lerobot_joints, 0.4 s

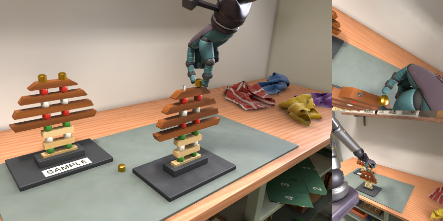R joints -55 26 -47 128 -1 1 34, 468 59 247, 0 0 -100, 97 -26 0, 12, tips 11 27 124, 21 63 125, 7 45 70, -10 42 62, -22 41 56. Torso joints 852. Base. Camera 29 537 394, 71 -62 -33, -64 -77 4
{"j1.pos": -55.5, "j2.pos": 25.9, "j3.pos": -47.0, "j4.pos": 128.3, "j5.pos": -1.4, "j6.pos": 0.9, "j7.pos": 33.6, "grip.pos": 12, "thumb_x.pos": 11.2, "thumb_y.pos": 27.4, "thumb_z.pos": 124.2, "index_x.pos": 20.7, "index_y.pos": 63.5, "index_z.pos": 125.1, "middle_x.pos": 6.7, "middle_y.pos": 44.6, "middle_z.pos": 69.5, "ring_x.pos": -10.0, "ring_y.pos": 42.4, "ring_z.pos": 61.7, "little_x.pos": -22.1, "little_y.pos": 40.8, "little_z.pos": 56.2, "t1.pos": 851.7, "forward.pos": 0.0, "left.pos": 0.0, "turn_left.pos": 0.0}

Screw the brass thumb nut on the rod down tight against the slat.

{"j1.pos": -55.5, "j2.pos": 25.9, "j3.pos": -47.0, "j4.pos": 128.3, "j5.pos": -1.4, "j6.pos": 0.9, "j7.pos": 33.6, "grip.pos": 0, "thumb_x.pos": 7.0, "thumb_y.pos": 39.7, "thumb_z.pos": 123.3, "index_x.pos": 26.0, "index_y.pos": 51.0, "index_z.pos": 123.2, "middle_x.pos": 6.7, "middle_y.pos": 44.5, "middle_z.pos": 68.7, "ring_x.pos": -10.0, "ring_y.pos": 42.3, "ring_z.pos": 61.7, "little_x.pos": -21.9, "little_y.pos": 40.9, "little_z.pos": 56.4, "t1.pos": 851.7, "forward.pos": 0.0, "left.pos": 0.1, "turn_left.pos": 0.0}
